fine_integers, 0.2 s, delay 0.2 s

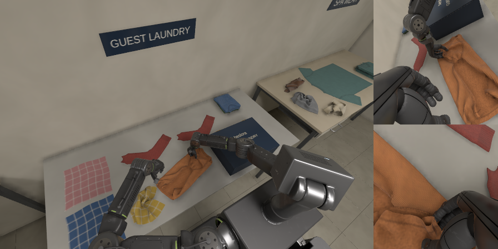R 551 -66 41, -51 -16 -84, 81 26 -54, 19, tips 13 23 104, 18 55 105, 3 55 105, -10 56 102, -23 57 92. L 465 228 253, -6 12 -99, -46 88 14, 22, tips 13 -22 104, 18 -56 105, 3 -56 105, -11 -57 102, -23 -59 92. Base. Camera 86 314 1116, 54 -34 -77, -49 -87 5
55143,-6638,4104,-16167,-22080,6399,1934,1274,2337,10422,1761,5528,10518,303,5535,10494,-1037,5614,10207,-2330,5719,9187,46522,22832,25258,7434,-30144,-2095,2150,1274,-2230,10439,1759,-5640,10538,339,-5641,10515,-1056,-5674,10236,-2345,-5856,9169,0,0,0

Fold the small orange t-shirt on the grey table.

57109,-5954,6271,-16047,-22550,6101,1909,1268,2349,10422,1764,5571,10520,301,5516,10487,-1064,5622,10275,-2289,5706,9219,46534,22845,25249,7436,-30147,-2110,2177,1267,-2203,10438,1759,-5657,10509,326,-5651,10522,-1054,-5680,10233,-2325,-5810,9160,-4,-4,-3
